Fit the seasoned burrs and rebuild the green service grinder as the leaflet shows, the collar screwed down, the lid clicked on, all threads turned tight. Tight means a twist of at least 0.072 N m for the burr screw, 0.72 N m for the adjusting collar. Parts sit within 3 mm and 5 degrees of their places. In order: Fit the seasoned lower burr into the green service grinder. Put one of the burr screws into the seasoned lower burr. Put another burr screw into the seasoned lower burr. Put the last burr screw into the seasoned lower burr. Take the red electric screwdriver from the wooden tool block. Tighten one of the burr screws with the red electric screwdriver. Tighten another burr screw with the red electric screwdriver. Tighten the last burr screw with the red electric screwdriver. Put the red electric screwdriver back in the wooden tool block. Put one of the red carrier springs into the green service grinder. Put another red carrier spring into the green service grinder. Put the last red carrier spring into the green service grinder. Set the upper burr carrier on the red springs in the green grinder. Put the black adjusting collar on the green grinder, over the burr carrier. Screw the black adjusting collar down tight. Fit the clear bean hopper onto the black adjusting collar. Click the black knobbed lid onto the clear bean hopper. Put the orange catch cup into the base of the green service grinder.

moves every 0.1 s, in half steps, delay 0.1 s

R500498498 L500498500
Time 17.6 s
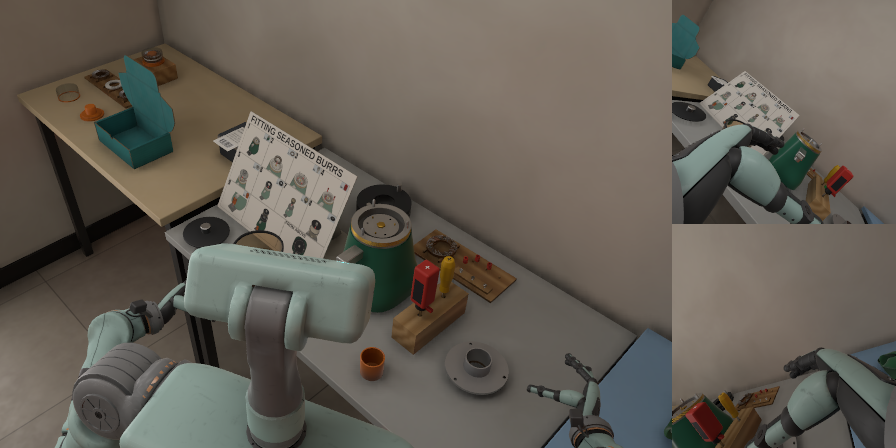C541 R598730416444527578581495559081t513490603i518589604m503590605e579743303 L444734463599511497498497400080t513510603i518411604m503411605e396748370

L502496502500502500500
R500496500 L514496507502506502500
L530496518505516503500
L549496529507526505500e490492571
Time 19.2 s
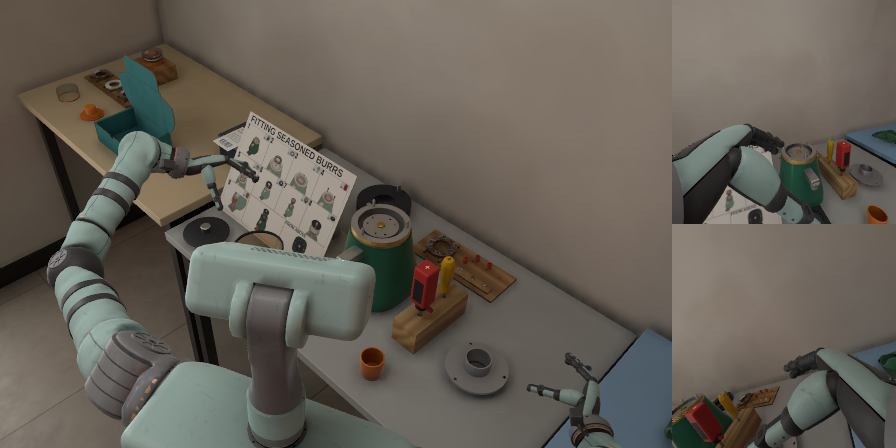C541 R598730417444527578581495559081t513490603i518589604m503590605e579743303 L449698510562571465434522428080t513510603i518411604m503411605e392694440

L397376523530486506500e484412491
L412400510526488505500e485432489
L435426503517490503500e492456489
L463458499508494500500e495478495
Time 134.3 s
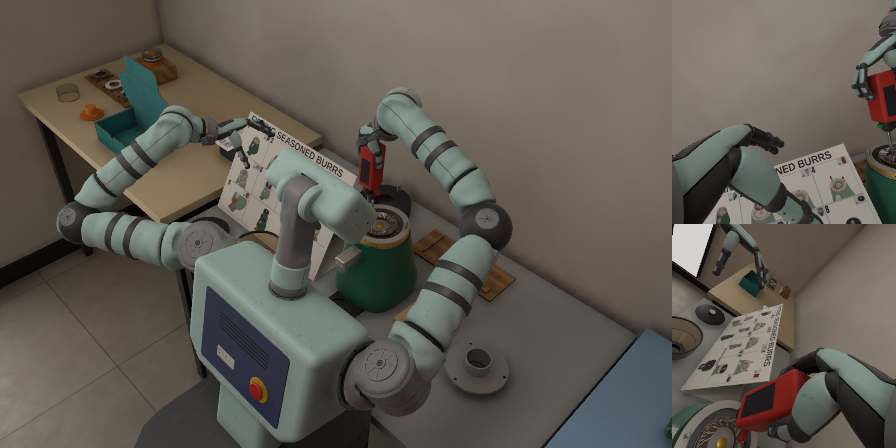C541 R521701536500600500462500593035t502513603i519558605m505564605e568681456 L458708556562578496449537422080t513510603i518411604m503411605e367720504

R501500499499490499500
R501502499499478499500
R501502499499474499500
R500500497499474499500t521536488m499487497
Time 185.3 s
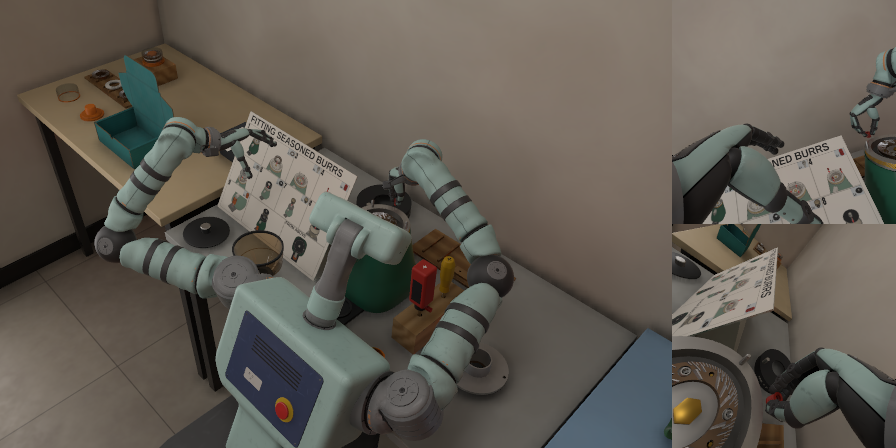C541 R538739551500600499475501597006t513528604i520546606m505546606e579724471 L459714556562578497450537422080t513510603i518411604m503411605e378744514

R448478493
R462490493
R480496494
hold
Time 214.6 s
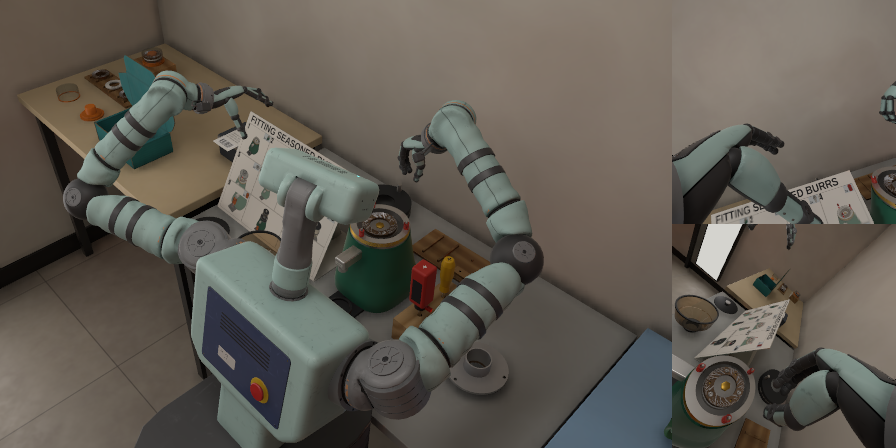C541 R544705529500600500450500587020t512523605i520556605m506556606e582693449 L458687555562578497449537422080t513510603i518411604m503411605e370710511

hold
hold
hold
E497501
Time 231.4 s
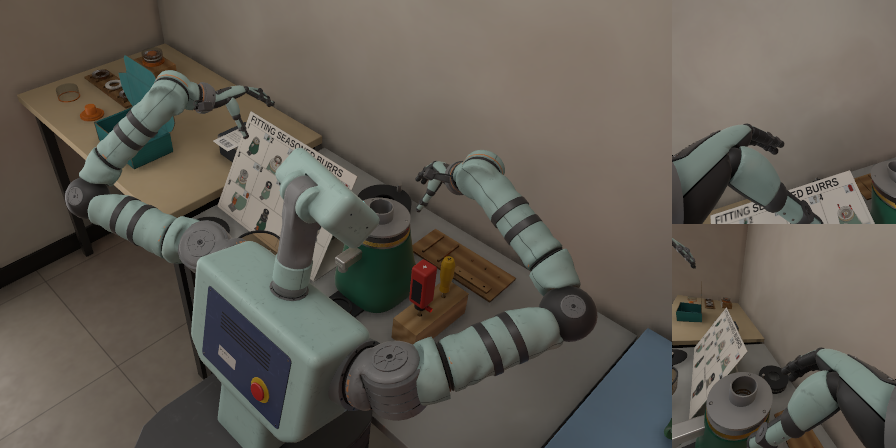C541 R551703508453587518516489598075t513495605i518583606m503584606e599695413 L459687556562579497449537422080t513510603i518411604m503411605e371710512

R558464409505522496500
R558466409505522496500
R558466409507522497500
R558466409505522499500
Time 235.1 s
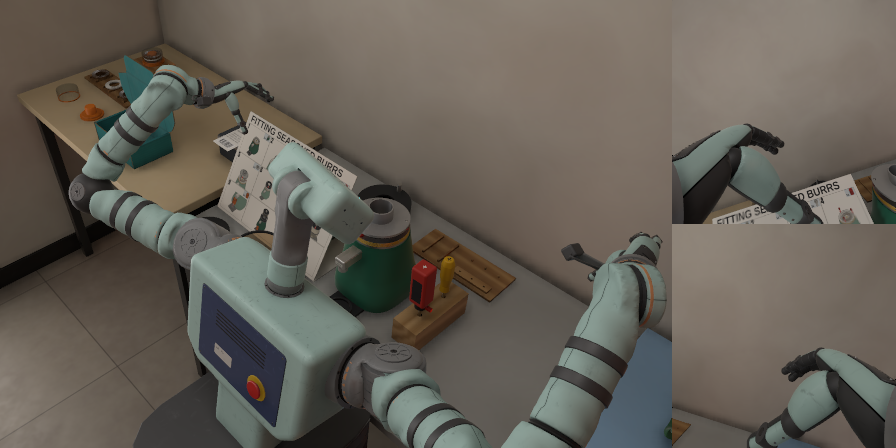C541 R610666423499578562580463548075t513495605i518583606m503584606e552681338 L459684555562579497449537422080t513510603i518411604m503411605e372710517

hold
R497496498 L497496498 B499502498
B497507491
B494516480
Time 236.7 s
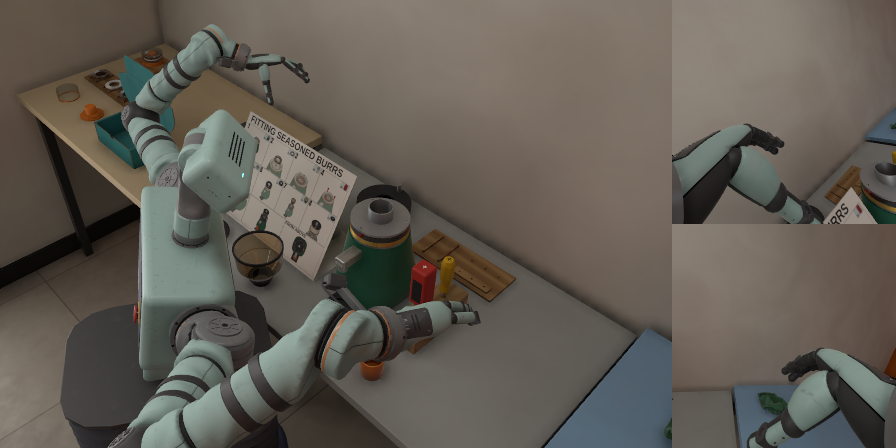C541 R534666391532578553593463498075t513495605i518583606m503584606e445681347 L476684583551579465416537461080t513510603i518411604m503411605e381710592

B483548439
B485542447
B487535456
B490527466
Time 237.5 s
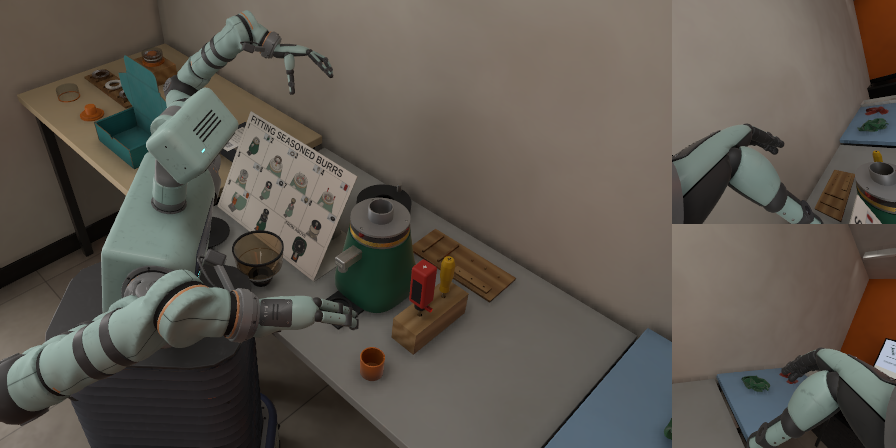C541 R499666391544578544590463476075t513495605i518583606m503584606e397681372 L487684591541578454409537481080t513510603i518411604m503411605e400710626

hold
hold
hold
hold
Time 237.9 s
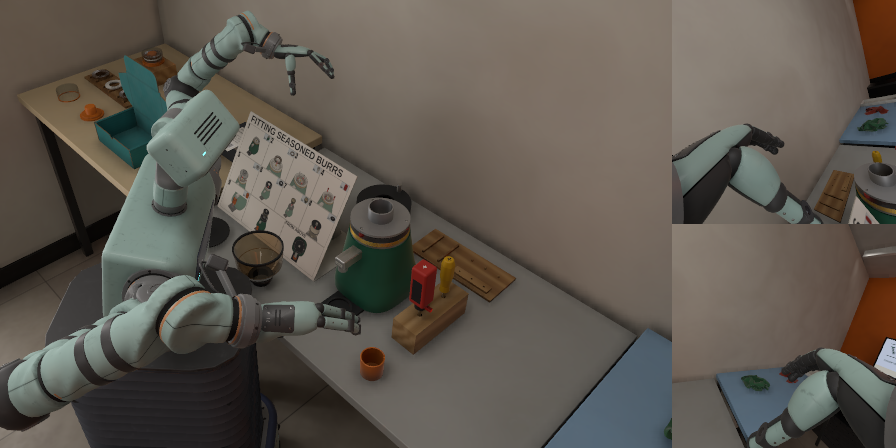C541 R499666390544578544590463476075t513495605i518583606m503584606e397681372 L488684591541579454409537481080t513510603i518411604m503411605e399710626

hold
hold
hold
hold
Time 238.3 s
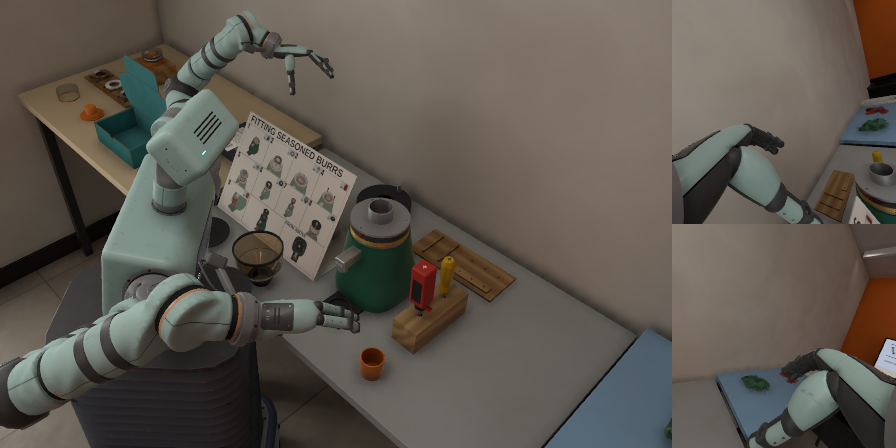C541 R499666390544578544590463476075t513495605i518583606m503584606e397681372 L488684591541579454409537481080t513510603i518411604m503411605e399710626

E509499
E532494
E564488
E597482
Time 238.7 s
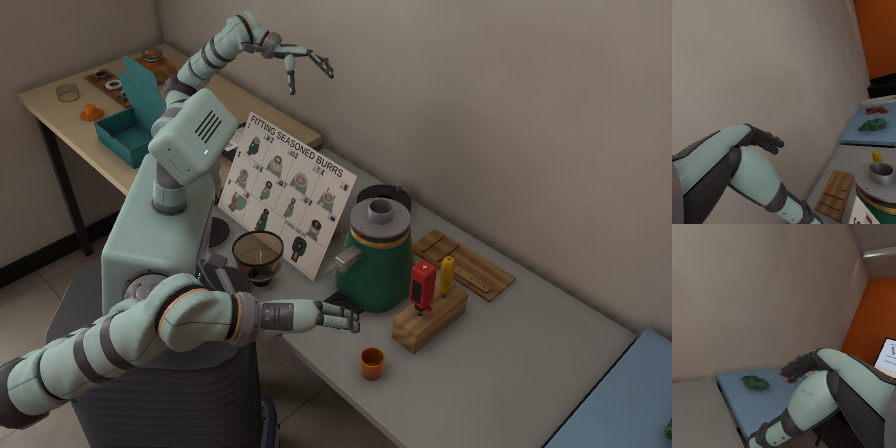C541 R499666390544578544590463476075t513495605i518583606m503584606e397681372 L488684591541579454409537481080t513510603i518411604m503411605e399710626

E622478
E636475
E637475
E625477
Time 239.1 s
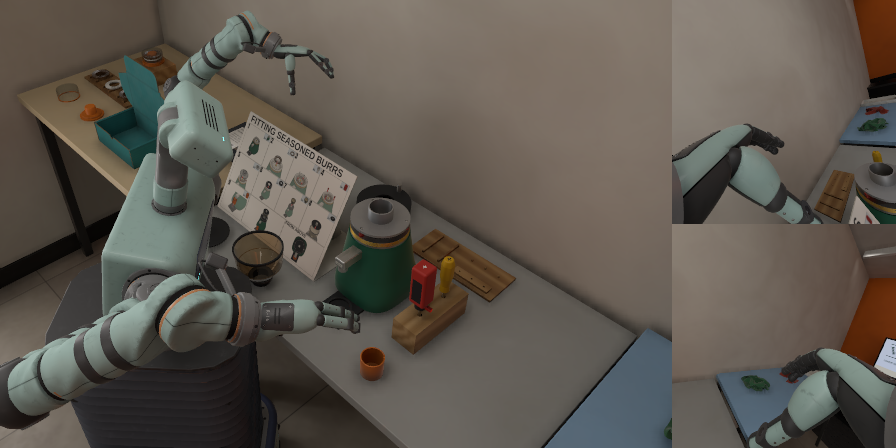C541 R499666390544578544590463476075t513495605i518583606m503584606e397681372 L488684591541579454409537481080t513510603i518411604m503411605e399710626

E599482
E564489
hold
hold
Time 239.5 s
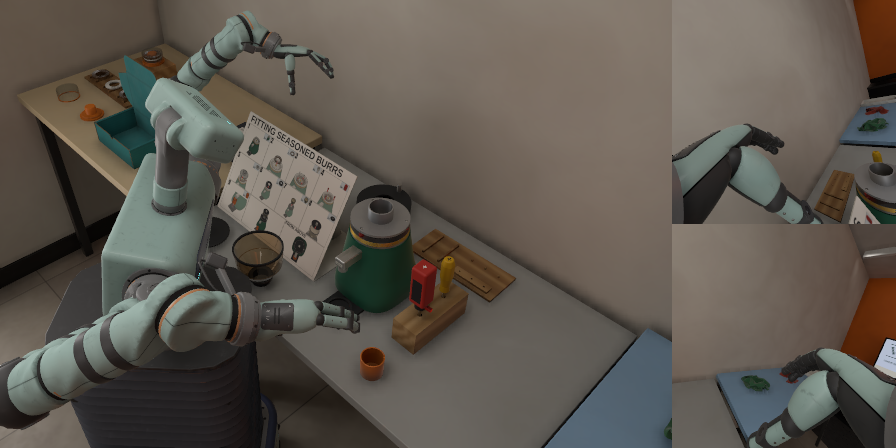C541 R499666390544578544590463476075t513495605i518583606m503584606e397681372 L488684591541579454409537481080t513510603i518411604m503411605e399710626

hold
hold
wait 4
L501498496500502500500
L505502491497504500500e513508504
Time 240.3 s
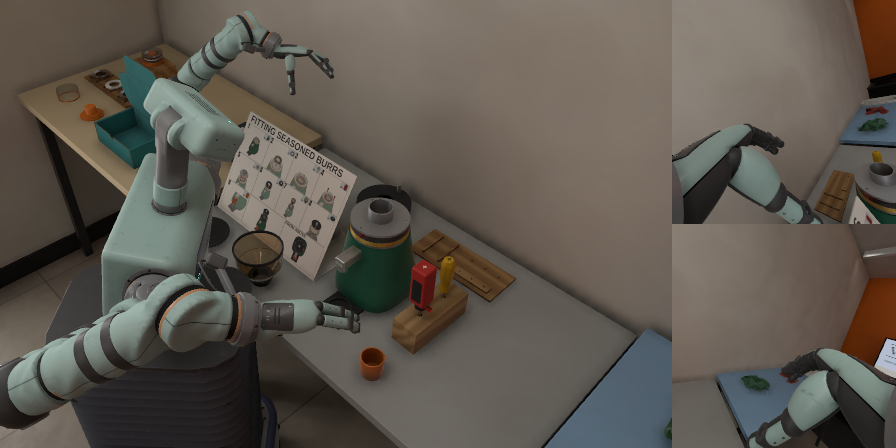C541 R499666390544578544590463476075t513495605i518583606m503584606e397681372 L488684591541579454409537482080t513510603i518411604m503411605e400710626

L511504486494508500500e523508505
L517504480496512501500e531508508
L521506473496514501500e538512509
L525508466494514500500e545510508
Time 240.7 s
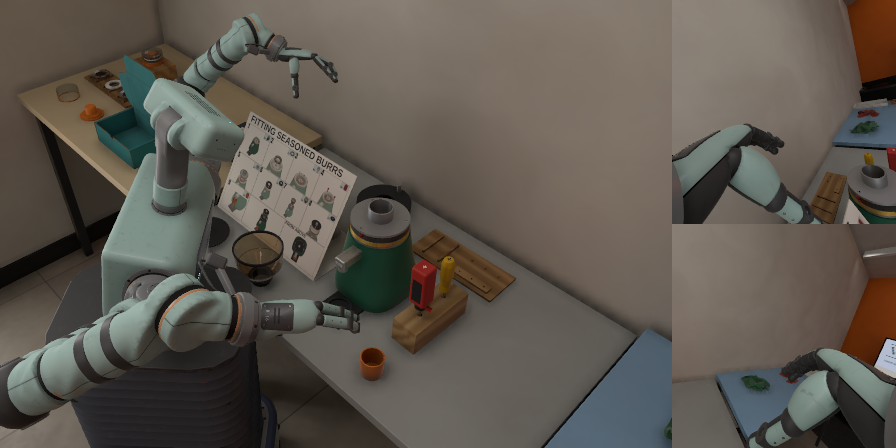C541 R499666390544578544590463476075t513495605i518583606m503584606e397681372 L491685588538578449408536486080t513510603i518411604m503411605e404712627

L526506458496516501500e554508507
L527504451497520503500e561502506
L529504444497520503500e561496503
L529502439500520503500e566490500
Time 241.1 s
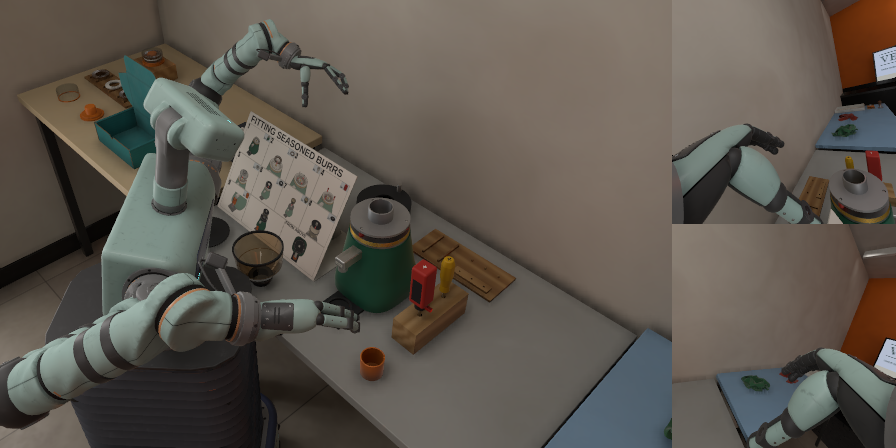C541 R499666391544578544590463476075t513495605i518583606m503584606e397681372 L497687578529576443406534497080t513510603i518411604m503411605e415713629

L527498434504520504500e565482499
L524496434509520503500e559474496
L521494435510516501500e559466490
L517492439510512501500e548458488
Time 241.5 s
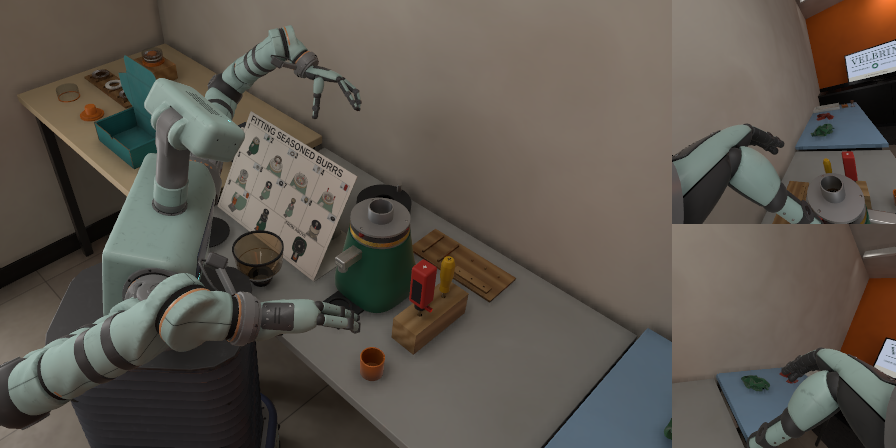C541 R499666391544578544590463476075t513495605i518583606m503584606e397681372 L504688563517580442406530514080t513510603i518411604m503411605e433707627

L515490447513510501500e535452487
L512486459516506501500e528448485
L509484470516500498500e517446483
L507480484514494497500e501448484
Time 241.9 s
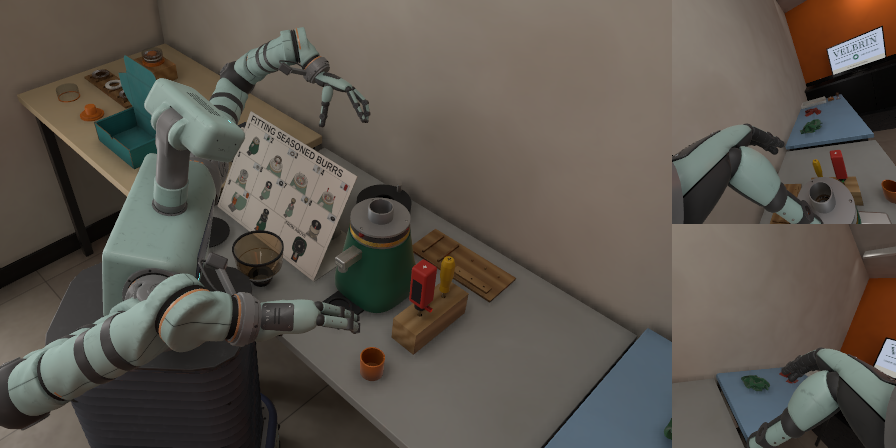C541 R499666390544578544590463476075t513495605i518583606m503584606e397681372 L507686552512586450406527523080t513510603i518411604m503411605e439695624

L507478498513490496500e488452486
L504472513510488496500e477454486
L502470524507484496500e469462489
L498468534504482493500e462472491
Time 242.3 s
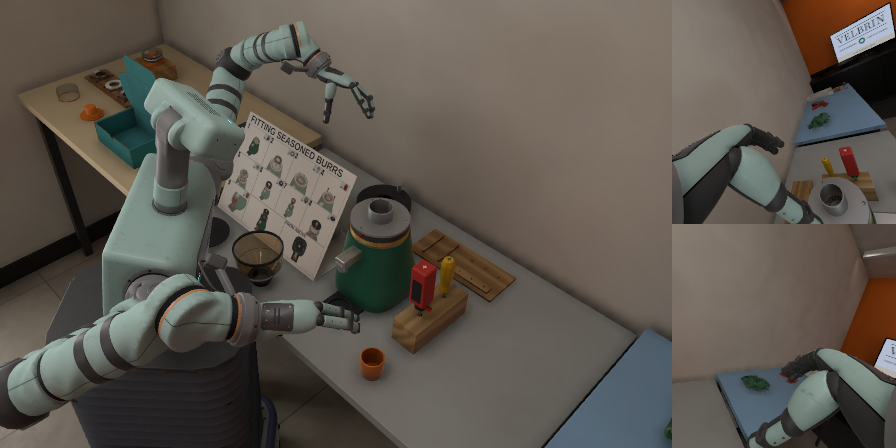C541 R499666390544578544590463476075t513495605i518583606m503584606e397681372 L509682552517589459406527519080t513510603i518411604m503411605e436687622

L494468544500480492500e457482495
L491468550496480493500e455492498
L488470553494480494500e456498499
L486474555491482495500e460506501
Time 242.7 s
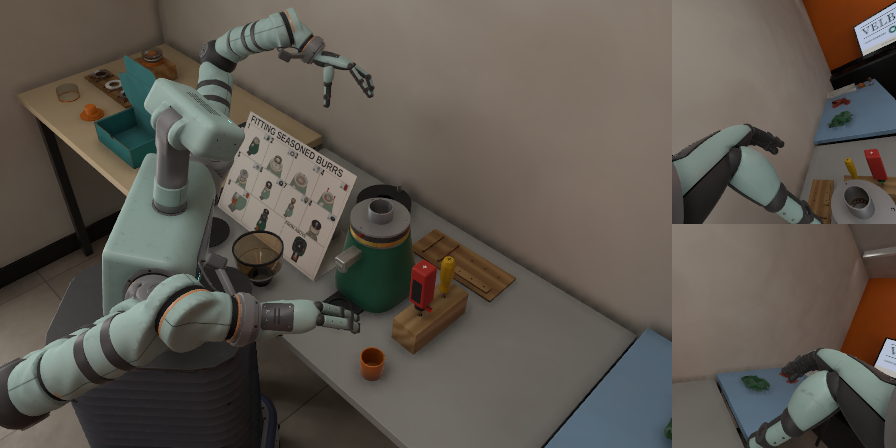C541 R499666390544578544590463476075t513495605i518583606m503584606e397681372 L509675563528588462405532504080t513510603i518411604m503411605e424683620

L485476553489484495500e462512502
L485482550489486495500e468516502
L485488544490488496500e473520505
L485490538490490496500e477518503
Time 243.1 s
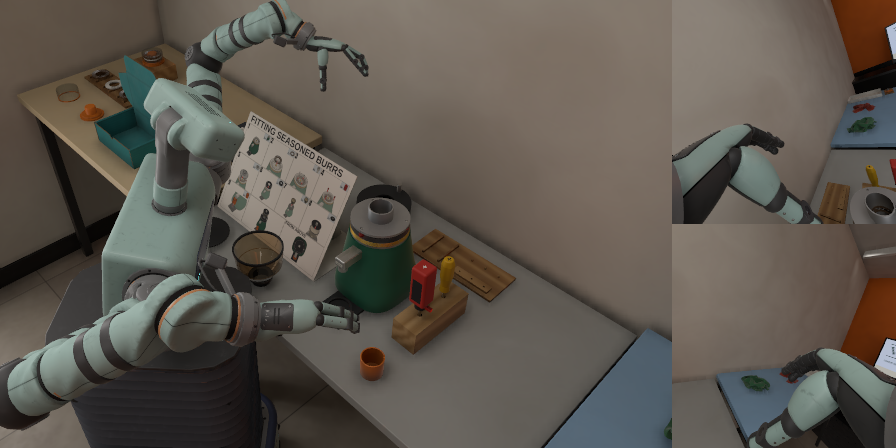C541 R499666390544578544590463476075t513495605i518583606m503584606e397681372 L506670574537583458407536490080t513510603i518411604m503411605e416686621

L488492533490492496500e480516503
L489494526491494497500e487514502
L492496517494496500500e493510502
L496498510497498500500e499508501
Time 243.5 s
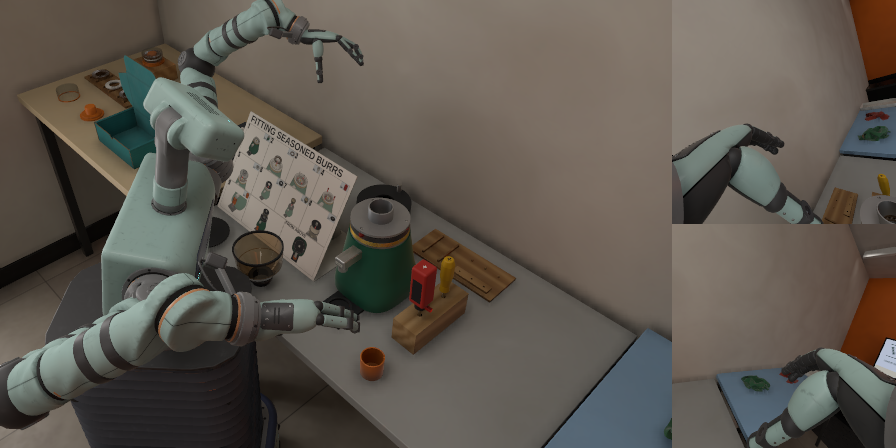C541 R499666391544578544590463476075t513495605i518583606m503584606e397681372 L504669580541579454409537482080t513510603i518411604m503411605e412689622

L499496504499498499500
hold
hold
hold
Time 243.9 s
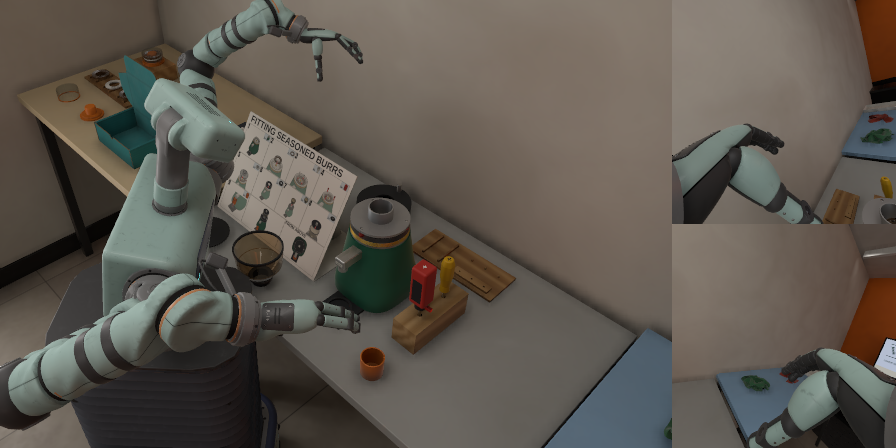C541 R499666390544578544590463476075t513495605i518583606m503584606e398681372 L504669581541578454409537481080t513510603i518411604m503411605e412690622

hold
L497498500
L497498503
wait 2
L489504520509500505500t500499500i500501500m500501500
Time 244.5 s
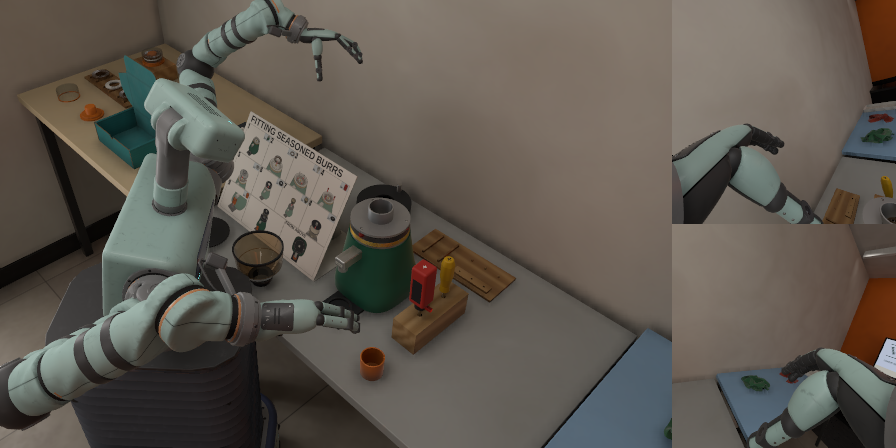C541 R499666390544578544590463476075t513495605i518583606m503584606e397681372 L504669582541578454409537481080t513510603i518411604m503411605e412690622

L485512541519502512500t500495501i500505501m500505500
L486532555523502514500i500506501
L489556564523500514500t500494501i500506501m500505500
L496570562523500514500t500498500i500501500m500501500
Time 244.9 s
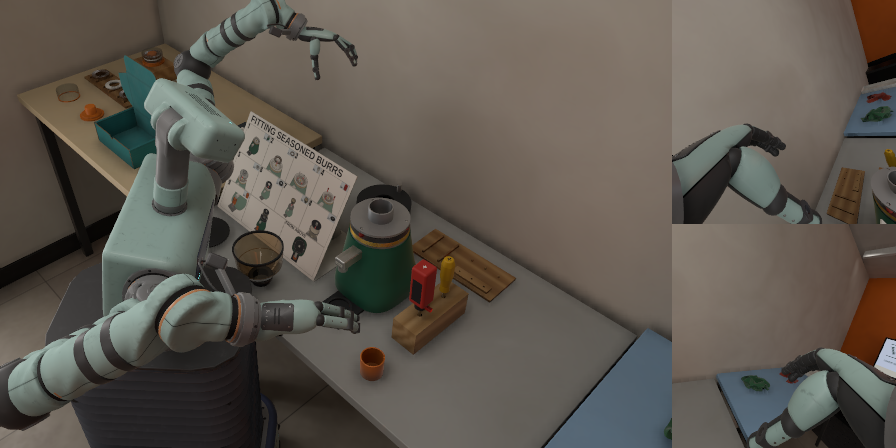C541 R499666390544578544590463476075t513495605i518583606m503584606e397681372 L502675591534587464406531486077t513506604i518417605m503415605e410690621

L503578558521500512500t500492501i500504501m500502500e482514499
L509582551521500512500t500498500i500501500m500502500
L516584544521500512500t500495501i500503500
L523588536520500511500t500489500i500507500m500505500
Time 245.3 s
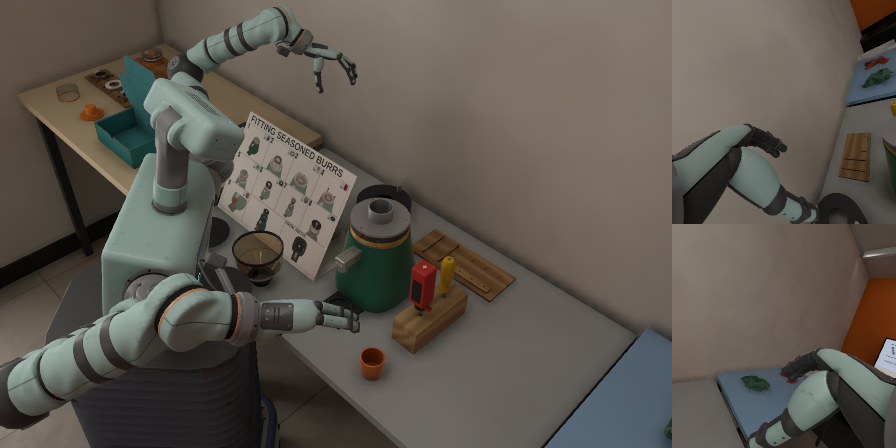C541 R499666391544578544590463476075t513495605i518583606m503584606e397681372 L503694604525594479403524491069t513500605i518420606m503417605e405693621

L527588532519500510500t500502500i500499500m500501500
L532588525519500510500t500505499e521500507
L537586519519500510500m500499500
L541586515517500511500
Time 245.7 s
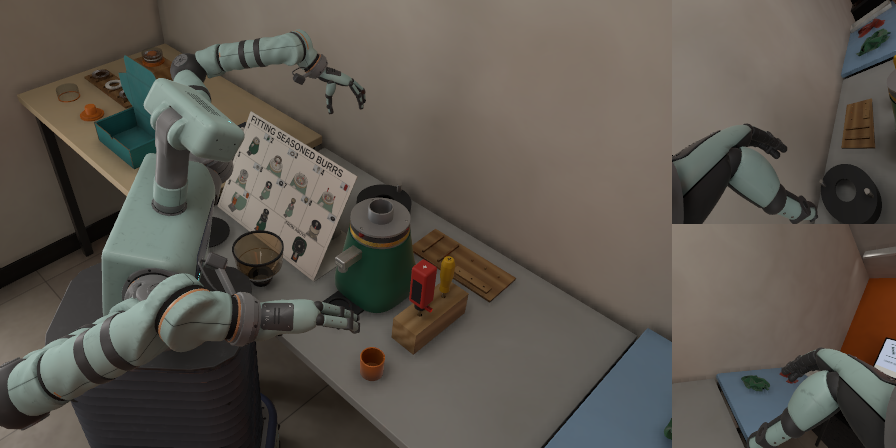C541 R499666390544578544590463476075t513495605i518583606m503584606e397681372 L510714611518598492402517494068t513500605i518420606m504419605e407693621

L544586512517500511500
L548586508517500508500
L551584502517500508500
L552582498517500508500
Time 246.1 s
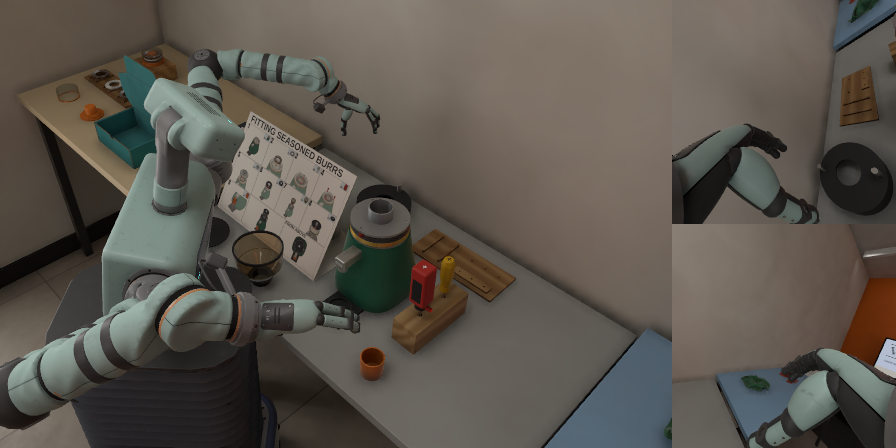C541 R499666391544578544590463476075t513495605i518583606m503584606e397681372 L522737614509599507400509497070t513502604i518419606m504419605e422690623

L555582495517500508500
L559580490514500508500
L561578486514500508500
L560576483516500507500
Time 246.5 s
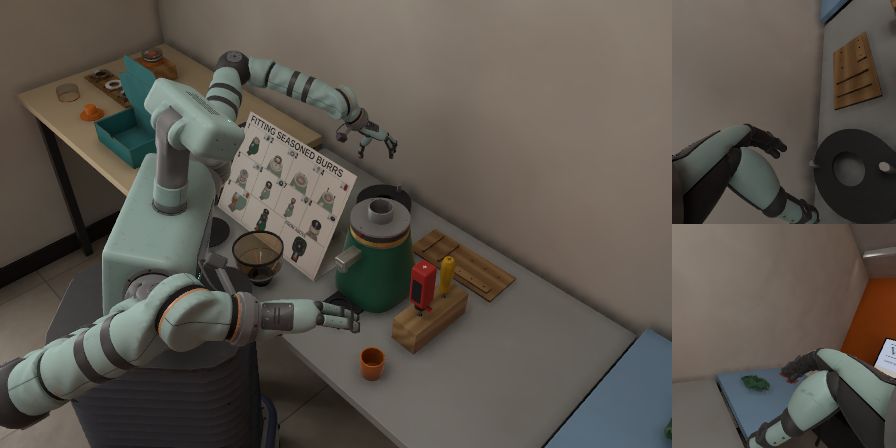C541 R499666391544578544590463476075t513495605i518583606m503584606e397681372 L534755613501598518400501498070t513502604i518419606m504419605e441693623

L562572482516500507500e596526481
L558566480516500507500e594526474
L551556479514500505500
L538542484513500504500
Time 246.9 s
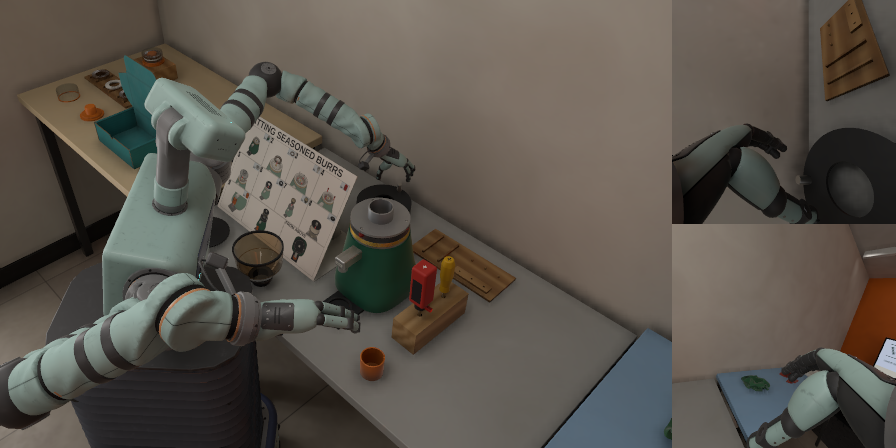C541 R499666391544578544590463476075t513495605i518583606m503584606e397681372 L545769610496596528400496499070t513502604i518419606m504419605e456697620

L525530488511500505500
L513514493
hold
L499496499
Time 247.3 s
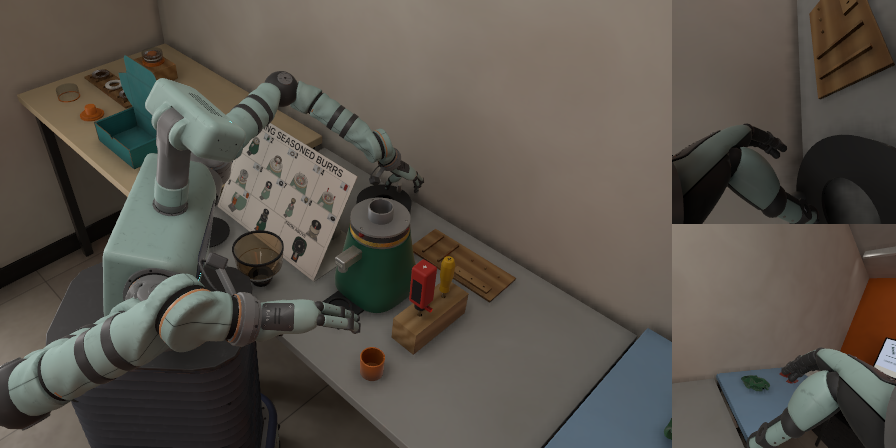C541 R499666390544578544590463476075t513495605i518583606m503584606e397681372 L550776608493594534400493498070t513502604i518419606m504419605e466702616

hold
L500500500
L504518499501504499500
L507536496501508499500
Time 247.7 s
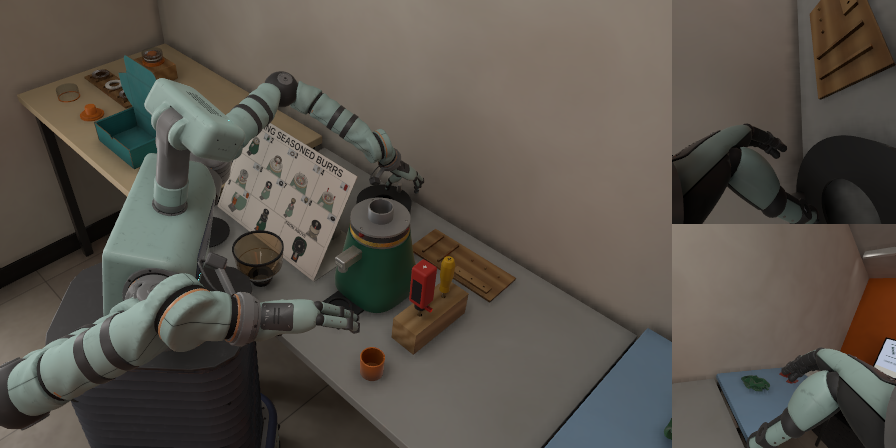C541 R499666390544578544590463476075t513495605i518583606m503584606e397681372 L551776608493594534400493499070t513502604i518419606m504419605e466702616

L506540497
L504538499500504500500
L503534500
L499528499
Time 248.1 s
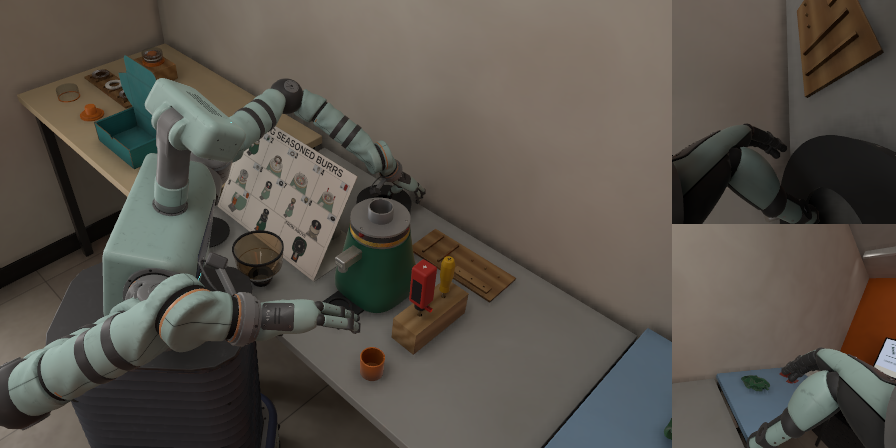C541 R499666390544578544590463476075t513495605i518583606m503584606e397681372 L552787607495594535400493503070t513502604i518419606m504419605e470707614

L497514500
hold
hold
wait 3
L500496500
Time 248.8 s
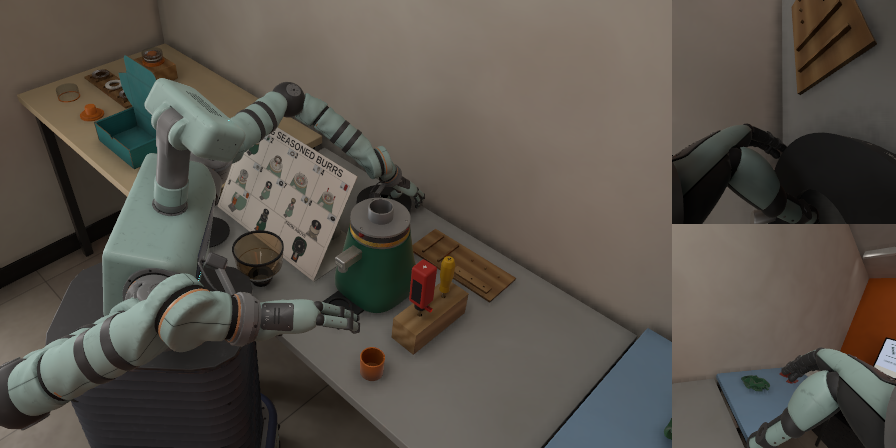C541 R499666390544578544590463476075t513495605i518583606m503584606e397681372 L552789607495594535400493503070t513502604i518419606m504419605e470708614

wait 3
Lt500494500i500503499m500505500
hold
Lt500495500i500504500m500505500
Lt500495500i500506500m500505500
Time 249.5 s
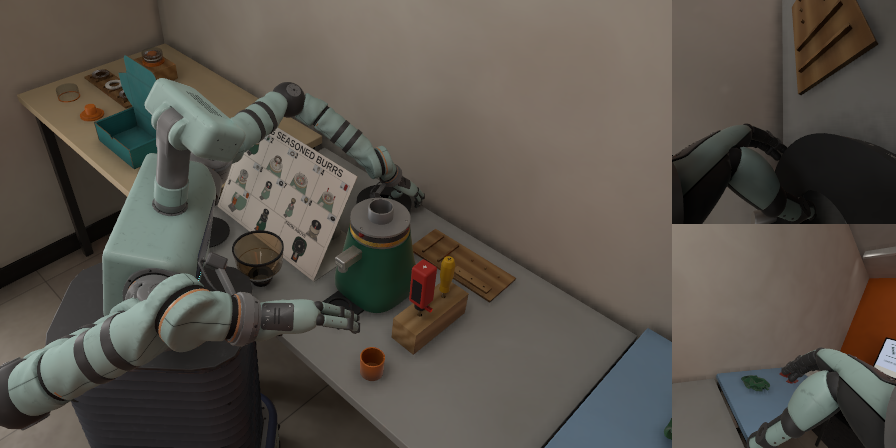C541 R499666390544578544590463476075t513495605i518583606m503584606e397681372 L552789607495594535400493503061t513497604i518422605m504423605e471708614

Lt500495500i500506500m500505500
Lt500495500i500505500m500505500
Lt500495500i500505500m500505500
Lt500495500i500505500m500505500
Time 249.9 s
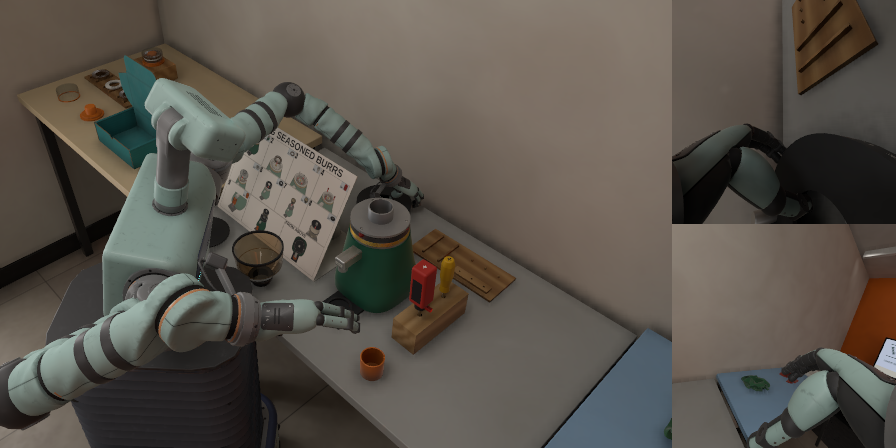C541 R499666390544578544590463476075t513495605i518583606m503584606e397681372 L552789607495594535400493503049t513492604i518430605m504430605e471708614

Lt500501500i500505500m500505500
Lt500501500i500501500m500505500
Lt500494500i500503500m500501500
Lt501483498i500508499m500502499
Lt501475496i500513498m500505498
Lt502476495i500514497m500507498
Lt502476495i499516497m500509498
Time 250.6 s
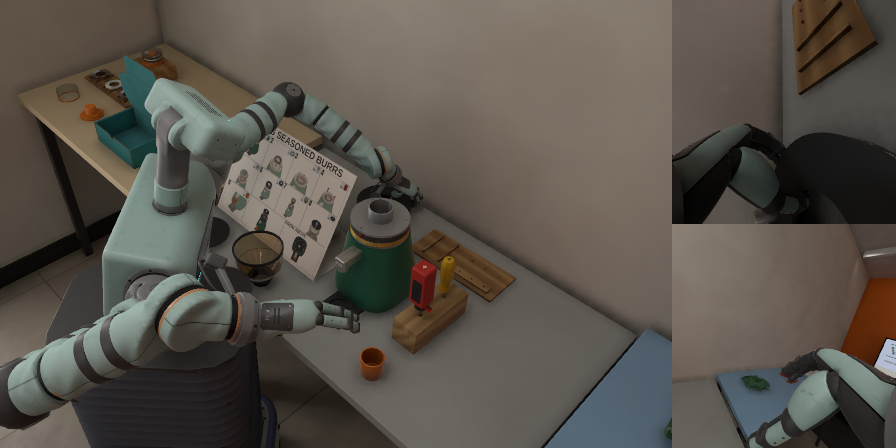C541 R499666390544578544590463476075t513495605i518583606m503584606e397681372 L552789607495594535400493503043t513489604i518433605m504433605e471708614

Lt502476495
hold
hold
L493494493500516500500
